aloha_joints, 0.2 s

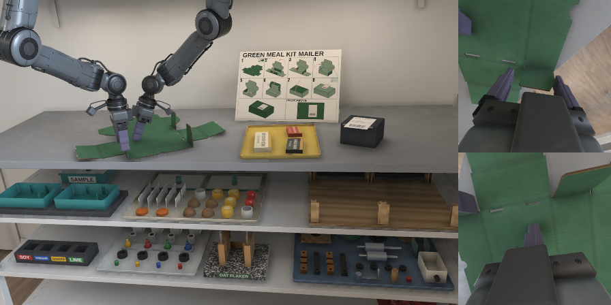R joints 14 -3 -36 45 -33 -37 -29, 359 58 20, 0 42 -91, 100 1 1, 0. L joints -7 25 -46 90 -29 -65 -13, 221 125 52, 0 0 -100, -100 0 0, 83. Torso joints 783. Base. Camera -1205 274 534, 87 -33 -36, -37 -93 -6
[-0.119, 0.431, -0.807, 1.578, -0.502, -1.135, -0.232, 0.89, 0.241, -0.050, -0.635, 0.785, -0.569, -0.642, -0.504, 0.00, 0.783, 0.000, 0.000, 0.000]

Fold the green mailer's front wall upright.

[-0.117, 0.417, -0.773, 1.590, -0.537, -1.157, -0.228, 0.88, 0.243, -0.054, -0.638, 0.766, -0.562, -0.634, -0.510, 0.00, 0.782, 0.000, 0.000, 0.000]
